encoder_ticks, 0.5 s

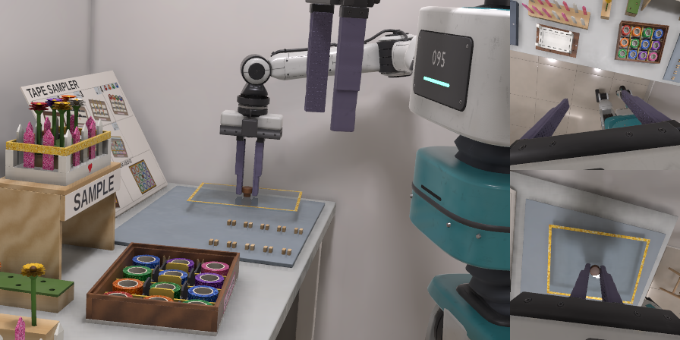R joints 107 98 -117 94 87 -81 102, 321 -589 49, 0 0 -100, -97 26 0, 23. L joints 137 46 -103 112 -52 98 -114, 345 187 336, 0 0 -100, 0 -100 0, 128. Torso joints 400. Camera 557 1064 458, -15 -97 -21, -99 14 6
3271,3167,720,3119,3033,1131,3205,23,3611,2570,878,3328,1459,3164,748,128,400

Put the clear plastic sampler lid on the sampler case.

3274,3107,800,3245,3057,1040,3218,13,3611,2571,878,3328,1459,3163,747,128,400
